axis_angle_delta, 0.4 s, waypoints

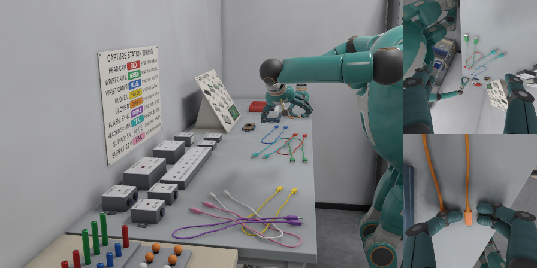R 375 -607 801, 4 2 -100, -94 -35 -4, 22, tips 0 -20 129, 12 19 130, -12 19 130. L 409 302 1001, -14 -73 -66, 96 6 -26, 126, tips 0 75 145, 12 -74 147, -12 -74 147. Base. Camera 349 1690 1275, 24 -94 -24, -97 -23 -3

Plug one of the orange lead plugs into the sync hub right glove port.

right position: -0.1 0.0 -0.4; rotation: -0.12 0.99 -0.08 0.7; gripper: 0.8; thumb: 0.0 0.7 0.0; index: 0.0 -0.8 0.0; middle: 0.0 -0.8 0.0
left position: 0.0 -0.1 0.0
base: 0.0 0.0 0.0
